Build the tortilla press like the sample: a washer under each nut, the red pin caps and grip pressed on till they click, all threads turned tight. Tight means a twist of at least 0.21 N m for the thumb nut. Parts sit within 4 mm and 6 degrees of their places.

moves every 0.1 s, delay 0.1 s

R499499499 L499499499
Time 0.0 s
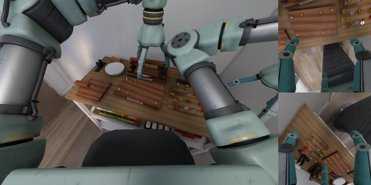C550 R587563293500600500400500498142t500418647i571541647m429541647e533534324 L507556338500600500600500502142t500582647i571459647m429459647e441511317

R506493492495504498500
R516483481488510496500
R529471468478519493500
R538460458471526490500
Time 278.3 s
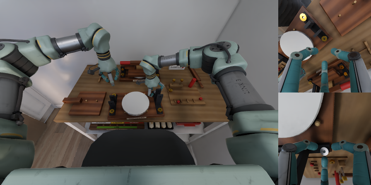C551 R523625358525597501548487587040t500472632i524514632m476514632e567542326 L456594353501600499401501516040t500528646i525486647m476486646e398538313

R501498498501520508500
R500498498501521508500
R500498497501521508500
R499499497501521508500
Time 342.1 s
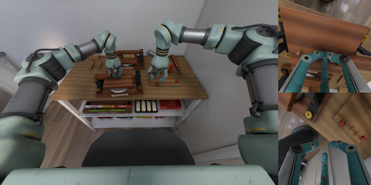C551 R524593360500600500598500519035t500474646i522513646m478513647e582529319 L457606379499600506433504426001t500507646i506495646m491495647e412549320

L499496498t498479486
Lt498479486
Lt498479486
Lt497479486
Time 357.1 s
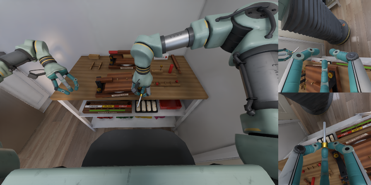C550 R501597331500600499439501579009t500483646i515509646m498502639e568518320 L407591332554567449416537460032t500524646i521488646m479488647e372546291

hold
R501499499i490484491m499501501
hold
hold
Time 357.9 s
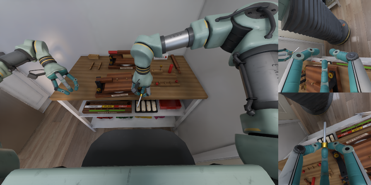C550 R501597331500600500439501579009t500482646i514509646m498502639e568518321 L407591332554567449416537460032t500524646i521488646m479488647e371546291

Ri490484492m499501501 B507506468
R501499500 B510507460
Ri489485491m501499500 B512508453
L502498499 B513510446
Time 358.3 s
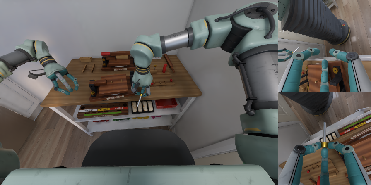C550 R501597332500600499439501579009t500482646i515509646m497502639e568519321 L407591332554567449416537460032t500524646i521488646m479488647e372546291

B514511440
Ri490485491m500501500 B516511434
B518512429
B519513424
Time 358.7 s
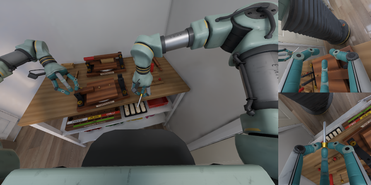C550 R501597332500600499439501579009t500482646i515509646m498501639e568519321 L407591332554567449416537460032t500524646i521488646m479488647e372546292

Ri489485491m501499499 B520514420
B521514417
B522514415
Ri490485492m499500501 B522514414
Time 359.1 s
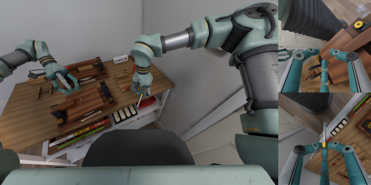C550 R501597332500600499439501579009t500482646i514509646m498502639e568519320 L407591332554567449416537460032t500524646i521488646m479488647e372546291

B522515413
B521515413
Ri489485492m501499499 B521514414
B521514416
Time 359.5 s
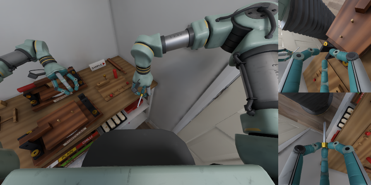C551 R501597331500600499439501579009t500482646i515509646m497502640e568518320 L407591332554567449416537460032t500524646i521488646m479488647e372546291

B520514419
B519513422
Rt500512495i490485492m500501501 B519512426
B518512431
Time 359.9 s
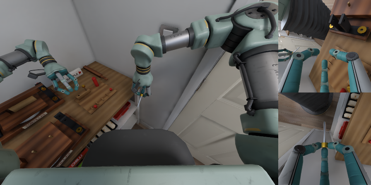C551 R501597331500600499439501579009t500482646i515509646m498501639e568518320 L407591332554567449416537460032t500524646i521488646m479488647e372546291

Ri489485492m501500500 B516511437
B513510443
B512509449
Ri490485491m500500499 B510508456
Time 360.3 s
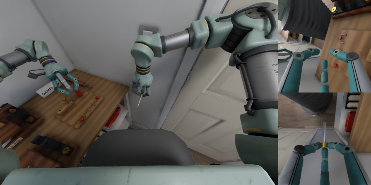C551 R501597331500600499439501579009t500482646i515509646m498502640e568518320 L407591332554567449416537460032t500524646i521488646m479488647e372546291

B509506464
B507505472
B505504480
B503502489
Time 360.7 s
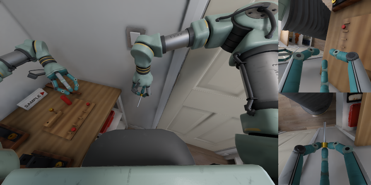C551 R501597331500600499439501579009t500482646i515508646m498502639e568518320 L407591332554567449416537460032t500524646i521488646m479488647e371546291

hold
hold
hold
hold
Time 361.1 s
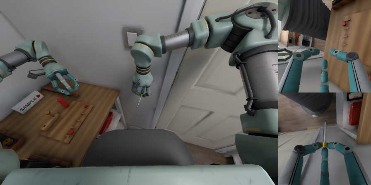C551 R501597331500600499439501579009t500482646i515508646m498502639e568518320 L407591332554567449416537460032t500524646i521488646m479488647e371546291

hold
L502512499
L502527499
L503546499
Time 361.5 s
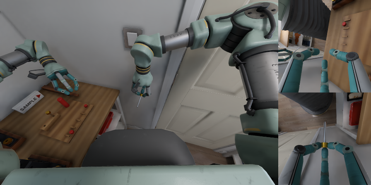C550 R501597331500600499439501579009t500482646i515508646m498502639e568518320 L407591332554567449416537460032t500524646i521488646m479488647e371546291

L503559499
L503566499
L503566500
L503557499
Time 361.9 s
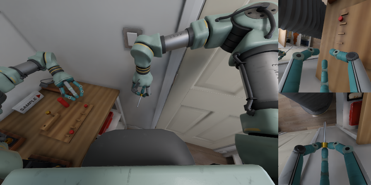C550 R501597331500600499439501579009t500482646i515508646m498502639e568518320 L407607332554567448416537460032t500524646i521488646m479488647e373555293

L503543499
L502526499
hold
hold
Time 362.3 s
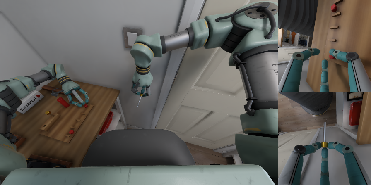C551 R501597331500600499439501579009t500482646i515508646m498502639e568518320 L408623332554566448416537460032t500524646i521488646m479488647e375563294

L501500498
L501499498500501500500
hold
Ri490486492m500499500
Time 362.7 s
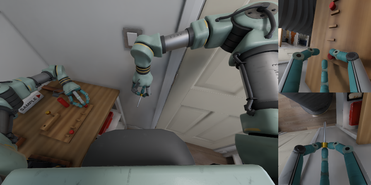C550 R501597331500600499439501579009t500482646i515508646m498502639e568518320 L408625333554567449416537460032t500524646i521488646m479488647e376564295

hold
L502499498
L502502498500500501500
Rt500512494i491485493m500501500 L503506498
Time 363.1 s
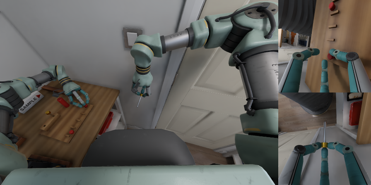C551 R501597331500600499439501579009t500482646i514509646m498501639e568518320 L407625332554567448416537461032t500524646i521488646m479488647e376564295

L503510499
Ri490486493m501500500 L502511499
L502508499
hold
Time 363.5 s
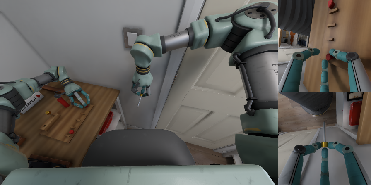C550 R501597331500600499439501579009t500482646i515509646m498502639e568518320 L408627332553567448416537461032t500524646i521488646m479488647e377565296

hold
hold
Lt500497500i497502500m504502500
Lt500496500i496502500
Li496502500m504502500
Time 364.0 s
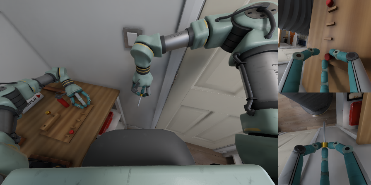C550 R501597331500600499439501579009t500483646i515509646m498502639e568518320 L408629333553567448416537461031t500523646i521488646m480488647e377566296

Lt500496500i496502500m504502500
Lt500499500i499501500m501501500
Lt500495498i494504497m507505496
Lt500491496i488507494m513508493
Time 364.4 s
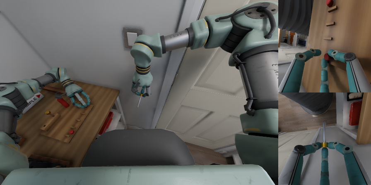C551 R501597331500600499439501579009t500483646i515509646m498502639e568518320 L408629333553567448416537461022t500519646i516490646m483490647e377566296

Lt500488495i485508492m516510491
Lt500489495i490506494m513510493
Lt500487494i494504496m510513493
Li496502498m508514494
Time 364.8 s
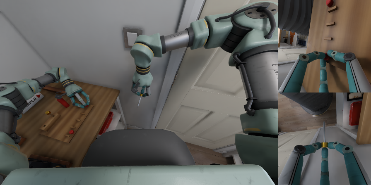C550 R501597331500600499439501579009t500483646i515509646m498502639e568518320 L408629333553567448416537461010t500517646i506497641m490489645e377566296

hold
hold
L501491498m508515493
L501483498502501500500
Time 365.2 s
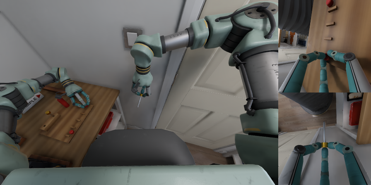C550 R501597331500600499439501579009t500483646i515509646m498502639e568518320 L408629333553567448416537461010t500517646i505497641m489489645e377566296

L500473498507505496500
L500465497513510491500m508516492
L499461496519516486500
L498460495524521482500
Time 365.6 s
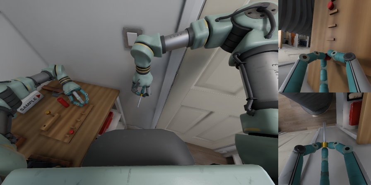C551 R501597331500600499439501579009t500483646i515509646m498502639e568518320 L408623332553568450415541466010t500517646i505497641m488490645e375563294

L498460496527524480500
L497460496529525480500i498502499m508516493
L497460496529525480500
Rm501499499 L497459495530525481500
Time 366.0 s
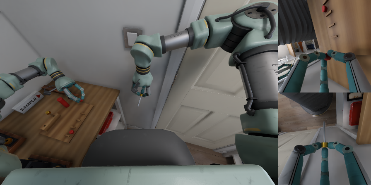C550 R501597331500600499439501579009t500483646i515509646m498502639e568518320 L407611332556570456422562500010t500518646i504497641m488490645e369557288

L498459495530525481500t500488494m508517492
L498460495530525482500
L497461496529525483500
L498465496527523485500i500501499
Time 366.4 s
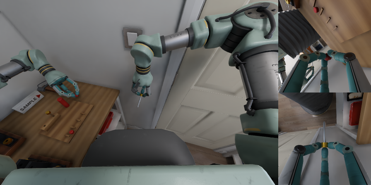C550 R501597331500600499439501579009t500483646i515509646m498502639e568518320 L406599331559571463441570540010t500518646i504498641m486492646e365552282

L499474497520516490500
L500485497511509494500
Lt500487494i498501499m511515492
hold
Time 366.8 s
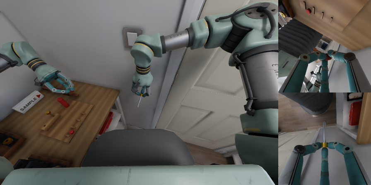C550 R501597332500600499439501579009t500483646i515509646m498501639e568519321 L405590331562572468461563567010t500518646i504499640m485492646e363549279

hold
Li500499500
hold
B496501500
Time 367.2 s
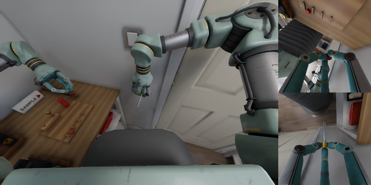C550 R501597332500600499439501579009t500483646i515509646m498501639e568519320 L405590330562571468462563567009t500518646i502499639m485492646e363549278

B490503500
Li499501499m512515491 B483505500
L500497495501500500500 B475507500
B468509500
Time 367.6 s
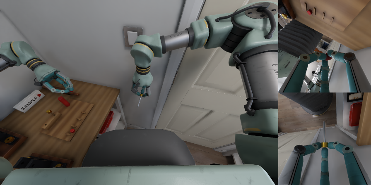C551 R501597331500600499439501579009t500483646i515509646m498501639e567518319 L405590330562571468462564567009t500518646i503498639m485492646e362549277

Li500500501m511516491 B461511499
B455512499
L502499499 B449514499
B445515500
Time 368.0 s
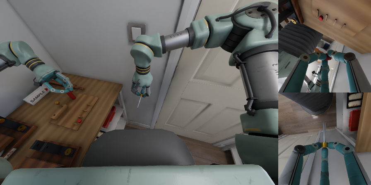C551 R501597331500600499439501579009t500483646i515509646m498501639e568518320 L404590330562572468462563568009t500518646i503498640m485492646e362549277

B440517500
Li499500499m512515491 B436518499
B432519499
B430519499
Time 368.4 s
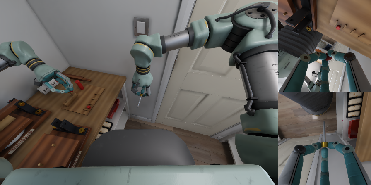C551 R501597331500600499439501579009t500483646i515509646m498501639e568518320 L405590330562572468462563568009t500518646i503498640m485492646e362549277

Ri490486493m501498499 B429520500
B428520499
B427520499
B428520499
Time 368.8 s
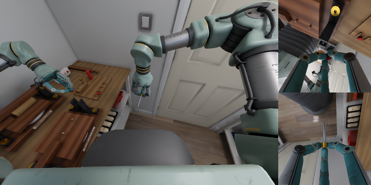C550 R501597331500600500439501579008t500483646i515509646m498501639e568518321 L405590330562572468462563568009t500518646i503498640m485492646e363549278

B430520500
B432519500
B434518499
B438517499
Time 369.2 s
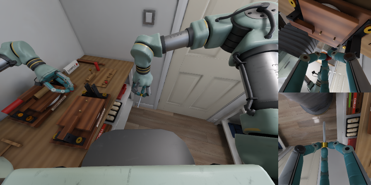C550 R501597332500600500439501579008t500483646i515509646m498501639e568519321 L405590331562572468462563568009t500518646i503498640m485492646e363549279

B442516499
Li499501499 B448515500
B453513500
B459512500
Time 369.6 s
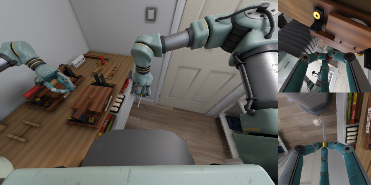C550 R501597332500600500439501579008t500483646i515509646m498500639e568519321 L405590331562572468462563568009t500518646i502498640m485492646e363549280

B465510499
B472508499
B480505500
B487504500
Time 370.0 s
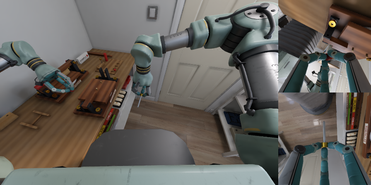C550 R501597332500600500439501579008t500483646i515509646m498500639e568519322 L405590331562572468462563568009t500518646i502498639m485492646e364549280

hold
hold
Rt500511495i490485492m501500499
hold
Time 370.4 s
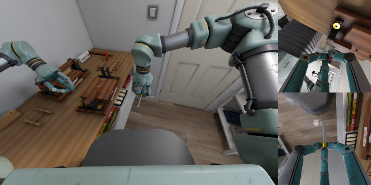C550 R501597332500600499439501579008t500483646i515509646m498500639e568519321 L405590331562572468462563568009t500518646i502498639m485492646e363549280

hold
hold
hold
hold
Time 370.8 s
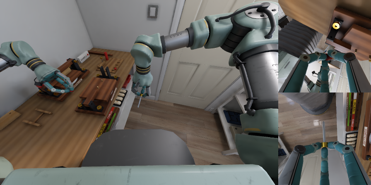C550 R501597331500600499439501579008t500482646i516508646m499501638e568518320 L405590330562572468462563568009t500518646i502499639m485492646e363549278

hold
R487501497499512505500 L500507499510508496500
R472504493498524511500 L499514498521517492500
R457506489497535516500 L498521496530524489500i500502499m512514491
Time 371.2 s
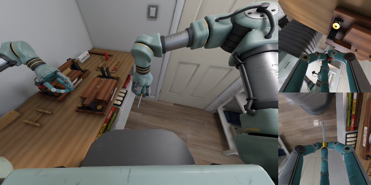C550 R500597331500600499440500580008t500482646i516508646m499501638e568519321 L405590331562572469463562569009t500518646i502499639m485492646e363549278

R451507488497540518500 L497524496534527487500
R448507487496542519500 L497525496535528487500
R447508487495543519500i489486492m500501501 L497526497536528488500
R447508487492543520500 L497525497537529489500
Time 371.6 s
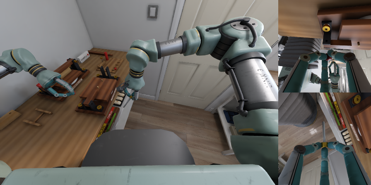C550 R486599329482598500475496597008t500482646i516508646m499501638e565527324 L404598330564573476492538592009t500518646i503500639m485492646e361553274

R447508487489542521500 L497525496537529490500i500499500
R447508486487542522500t500512494i487487491 L497526496537529491500
R448509486486540521500 L498526496535527492500
R452518487486537520500t500512495i488486491m499500500 L503526495527521494500
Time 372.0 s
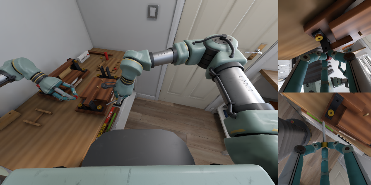C550 R468602325463593503520505598009t500482646i516508646m499502639e560538326 L403606330566573484524499597009t500517646i503499639m485492646e359556268

R458527489488531517500 L508524496518513496500
R468532492492522512500 L509517496
R477530496
R487521498
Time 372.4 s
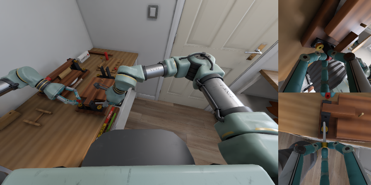C550 R454609322448585507550524583009t500483646i515509646m498502639e554554328 L404614329568573489541475588009t500517646i503499639m485492646e358559266

hold
hold
L501498499
hold
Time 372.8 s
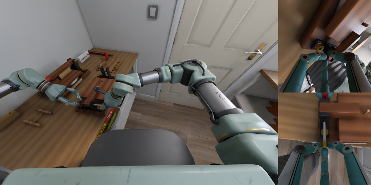C550 R450615322446584509553526580009t500483646i515509646m498502639e551559327 L404615329568572490541474588009t500517646i503499639m485492646e358559265

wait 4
L501498500
hold
hold
L501499499
hold
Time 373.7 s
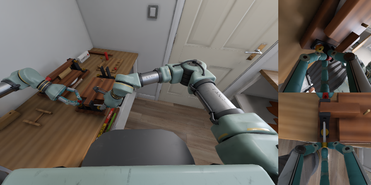C550 R450615322446584509553526580009t500483646i515509646m498502639e551559327 L404615329568573490541474588009t500517646i503499639m485492646e358560266

hold
R501498499500500501500
R500499499499501503500 Lt500488495i499499501
R499499499499502504500
R499499499499502505500
R499499499500502505500
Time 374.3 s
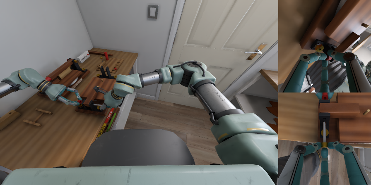C550 R450615322444583508554528580009t500483646i515509646m498502639e552560327 L404615329568572490541474588009t500518646i502498640m485492646e358560266

R498499499500502505500
R497499499500502504500
R495499499
R494499500
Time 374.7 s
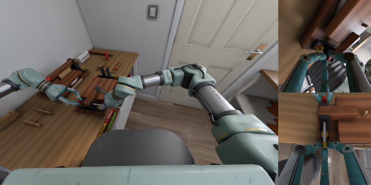C550 R448615322441580509554531578009t500483646i515509646m498502639e553563327 L404615329568572490541474588009t500518646i502498640m485492646e358560266

R493499500 Lt500489495i501500500m511513492
R493498500
R494498500
R494498500 L501498499t500488494i499501499m512514491
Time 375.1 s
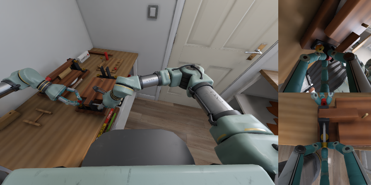C550 R446615322440580510554531578009t500483646i515509646m498502639e551564327 L404615329568572490541474588009t500518646i503498640m485492646e358560266

R494498500
R493498500
R493498500
R493499500
